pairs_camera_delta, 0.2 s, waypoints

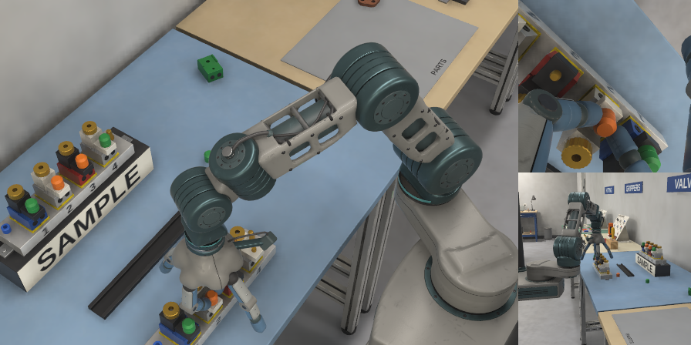R -80 205 1206, 0 64 77, -57 63 -53, 13, tips 0 -16 155, 98 0 156, 0 16 156, -98 0 156. Base. Camera 1149, 0 -64 -77

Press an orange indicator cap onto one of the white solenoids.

position x=+0 y=-1 z=-1 rotation rx=+0.0 ry=+0.0 rz=+0.0 grip=+4 thumb thumb_x=+0 thumb_y=-4 thumb_z=+0 index index_x=+0 index_y=+0 index_z=-1 middle middle_x=+0 middle_y=+3 middle_z=+0 ring ring_x=+0 ring_y=+0 ring_z=+0 | base forward=+0 left=+0 turn_left=+0.0
